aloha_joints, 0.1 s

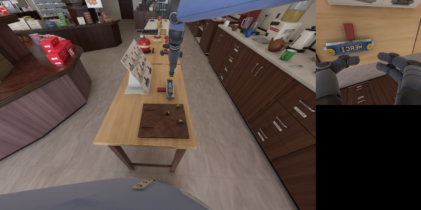R joints 118 9 -111 93 -68 10 169, 832 119 976, 29 4 -96, 95 10 29, 43, tips 0 -33 159, 15 32 160, -15 31 160. Torso joints 555. Camera 132 21 1370, 65 19 -74, 28 -96 0
[2.063, 0.150, -1.933, 1.623, -1.192, 0.179, 2.944, 0.28, 0.000, -0.033, 0.159, 0.015, 0.032, 0.160, -0.015, 0.031, 0.160, 0.555]

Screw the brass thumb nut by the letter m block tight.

[2.096, 0.259, -1.925, 1.861, -1.080, -0.072, 2.911, 0.27, 0.000, -0.033, 0.159, 0.015, 0.032, 0.159, -0.015, 0.032, 0.161, 0.554]
